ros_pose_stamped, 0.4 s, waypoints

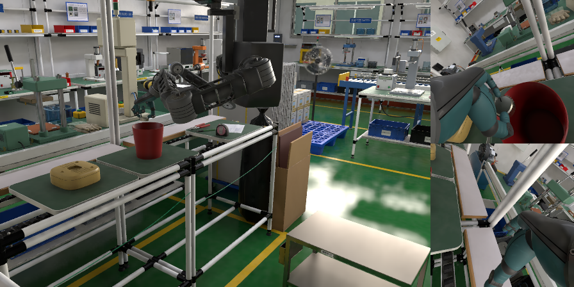R 378 -469 1030, 1 0 -100, 100 -2 1, 96, tips 15 -12 123, 21 106 124, 4 106 125, -13 107 122. L 474 -120 1032, 5 -2 -100, -93 36 -5, 21, tips 17 -22 106, 17 -71 108, 6 -45 64, -10 -42 57. Base. Camera 517 1614 1442, -21 -93 -30, -98 21 1
right_pose: {position: {x: 0.3784, y: -0.4693, z: 1.0298}, orientation: {x: 0.713, y: 0.701, z: 0.002, w: 0.002}}
right_gripper: {position: 0.0960}
right_thumb: {thumb_x: 0.0150, thumb_y: -0.0120, thumb_z: 0.1231}
right_index: {index_x: 0.0211, index_y: 0.1057, index_z: 0.1242}
right_middle: {middle_x: 0.0040, middle_y: 0.1063, middle_z: 0.1253}
right_ring: {ring_x: -0.0125, ring_y: 0.1067, ring_z: 0.1216}
left_pose: {position: {x: 0.4739, y: -0.1199, z: 1.0320}, orientation: {x: -0.565, y: 0.825, z: -0.023, w: 0.012}}
left_gripper: {position: 0.0209}
left_thumb: {thumb_x: 0.0171, thumb_y: -0.0217, thumb_z: 0.1065}
left_index: {index_x: 0.0171, index_y: -0.0708, index_z: 0.1080}
left_middle: {middle_x: 0.0064, middle_y: -0.0445, middle_z: 0.0641}
left_ring: {ring_x: -0.0100, ring_y: -0.0422, ring_z: 0.0574}
base: {forward: 0.0000, left: 0.0000, turn_left: 0.000}

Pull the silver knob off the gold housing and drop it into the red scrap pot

right_pose: {position: {x: 0.3780, y: -0.4690, z: 1.0296}, orientation: {x: 0.713, y: 0.701, z: 0.002, w: 0.002}}
right_thumb: {thumb_x: 0.0149, thumb_y: -0.0120, thumb_z: 0.1231}
left_pose: {position: {x: 0.4530, y: -0.1377, z: 0.9956}, orientation: {x: -0.543, y: 0.839, z: -0.023, w: 0.012}}
left_gripper: {position: 0.0059}
left_thumb: {thumb_x: 0.0173, thumb_y: -0.0251, thumb_z: 0.1053}
left_index: {index_x: 0.0178, index_y: -0.0664, index_z: 0.1068}
left_middle: {middle_x: 0.0065, middle_y: -0.0446, middle_z: 0.0641}
left_ring: {ring_x: -0.0100, ring_y: -0.0414, ring_z: 0.0581}
